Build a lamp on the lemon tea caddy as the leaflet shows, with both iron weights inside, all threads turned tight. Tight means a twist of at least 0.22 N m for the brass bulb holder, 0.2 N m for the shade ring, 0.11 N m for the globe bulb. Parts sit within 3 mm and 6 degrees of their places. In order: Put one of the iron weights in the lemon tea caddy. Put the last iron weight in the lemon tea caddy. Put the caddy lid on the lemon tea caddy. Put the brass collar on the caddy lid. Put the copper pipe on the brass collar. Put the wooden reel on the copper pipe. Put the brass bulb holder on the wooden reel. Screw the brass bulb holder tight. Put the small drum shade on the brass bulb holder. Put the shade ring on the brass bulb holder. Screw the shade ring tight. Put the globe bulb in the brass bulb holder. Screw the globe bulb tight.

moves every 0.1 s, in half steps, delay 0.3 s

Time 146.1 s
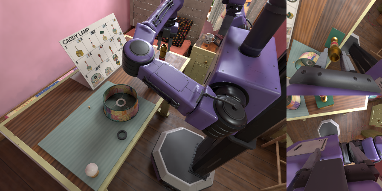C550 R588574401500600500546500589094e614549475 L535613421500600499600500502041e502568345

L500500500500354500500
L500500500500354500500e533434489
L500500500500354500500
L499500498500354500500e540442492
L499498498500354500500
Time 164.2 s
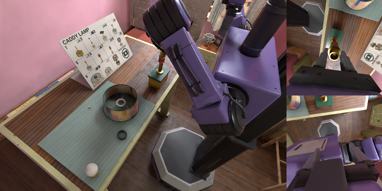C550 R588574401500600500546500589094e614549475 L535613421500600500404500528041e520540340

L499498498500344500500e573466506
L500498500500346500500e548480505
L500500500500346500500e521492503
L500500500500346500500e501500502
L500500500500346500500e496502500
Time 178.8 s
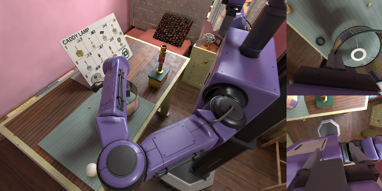C550 R588573401500600500546500589094e614549475 L484639348501599488492512599004e496583272

L558352558499498498500
L568358566
L577366574
L583376580
L590388587e529408591
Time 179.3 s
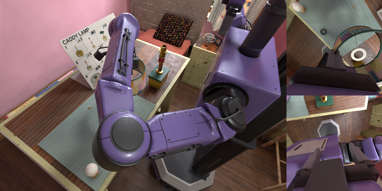C550 R588574401500600500546500589094e614549475 L494608358501599488491512599004e495565282

L596400593e536416598
L602414599e543426605
L608430604e550434610
L613452608503498501500e551448615
L615480612e549464620
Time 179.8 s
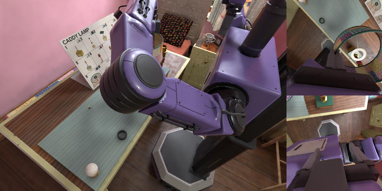C550 R588574401500600500546500589094e614549475 L512585376501599487491513599004e502546301

L603520600e534488606
L579564578e511514585
L547592548502500499500e486534556
L521598522e473542531
L506576506
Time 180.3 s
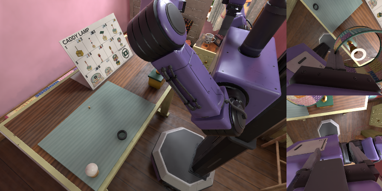C550 R588574401500600500546500589094e614549475 L534583397501599487490513599004e511539324

L500546500
hold
hold
hold
L500500500
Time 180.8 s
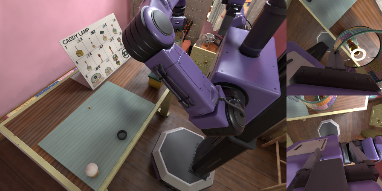C550 R588574401500600500546500589094e614549475 L536597400501599488490512599004e507545328

hold
L502504499
L503508501
L503512501
L502514499
L500514500
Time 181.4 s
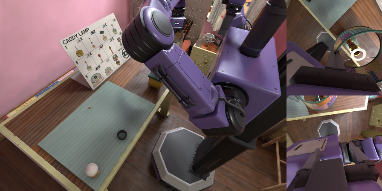C550 R588574401500600500546500589094e614549475 L537597400501599488490512599004e507545328

L500514500
L500512500
L500514500
L500514500
L500514500
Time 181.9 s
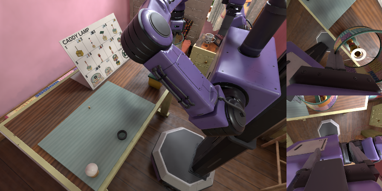C550 R588574401500600500546500589094e614549475 L537600400501599488490512599004e506546328

L500514500
L500512500
L500512500
L500512500
L500514500
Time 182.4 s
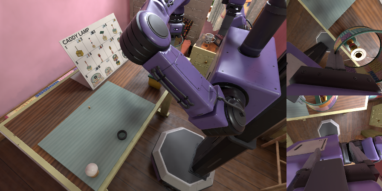C550 R588574401500600500546500589094e614549475 L537603400501599488490512599004e505548328

L500514500
L500514500
L502512499
L502508499
hold
